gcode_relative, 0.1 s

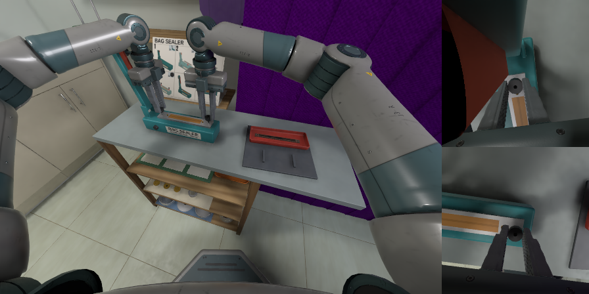R 616 58 106, 0 1 -100, -29 -96 -1, 25. L 676 265 105, -1 0 -100, 96 -29 -1, 26. Base. Camera 136 2 449, 68 1 -74, 1 -100 0

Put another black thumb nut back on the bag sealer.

T1 G91 G1 X-0.2 Y-0.8 Z-2.8 A0.0 B0.0 C0.0 S0.0
T2 G91 G1 X-0.3 Y-0.9 Z-1.9 A0.0 B0.0 C0.0 S0.0
